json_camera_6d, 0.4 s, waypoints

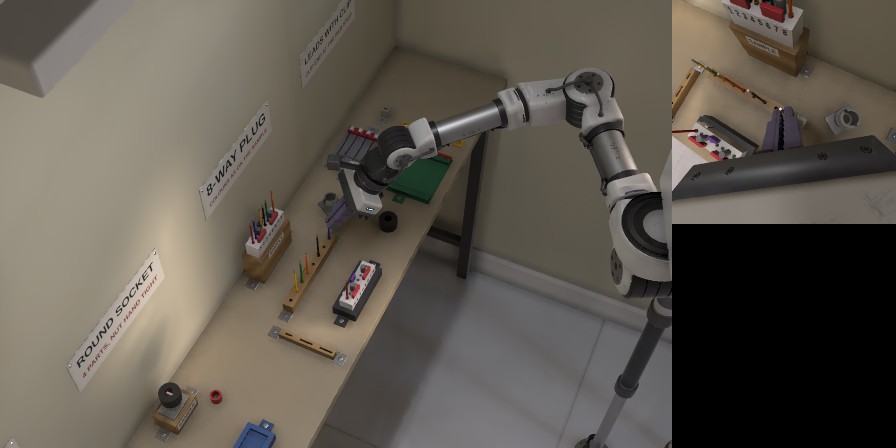R -6 -6 1856, -54 62 57, -24 -76 60, 3. Camera 1534, -3 -62 -79
{"arm": {"position": [-0.006, -0.006, 1.856], "rotation": [-0.805, -0.192, -0.561, -0.236, -0.765, 0.600], "gripper": 0.003}}

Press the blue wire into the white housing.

{"arm": {"position": [-0.007, -0.017, 1.840], "rotation": [-0.805, -0.192, -0.561, -0.236, -0.764, 0.600], "gripper": 0.000}}
